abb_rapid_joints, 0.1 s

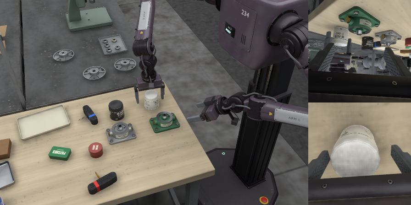R joints 82 56 -123 107 -53 -15 -119, 371 -269 840, 0 0 -100, 97 -23 0, 110. L joints -12 53 -55 131 1 -27 20, 290 -3 932, 46 -67 -59, 82 57 0, 88. Torso joints 831. Base. Camera 859 814 1859, -32 -68 -66, -89 45 -3
T_ROB_R: MoveAbsJ [82.1,55.9,-123.2,107.0,-52.7,-15.1,-119.1], vmax, fine, tool0;
T_ROB_R: g_MoveTo 110.0;
T_ROB_L: MoveAbsJ [-11.8,52.7,-55.0,131.1,1.0,-27.3,20.1], vmax, fine, tool0;
T_ROB_L: g_MoveTo 87.7;
Set_torso [830.7];
Set_base [0.0,0.0,0.0];

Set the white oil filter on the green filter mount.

T_ROB_R: MoveAbsJ [81.3,55.5,-123.4,106.0,-51.7,-15.2,-119.7], vmax, fine, tool0;
Set_base [0.0,0.1,0.0];
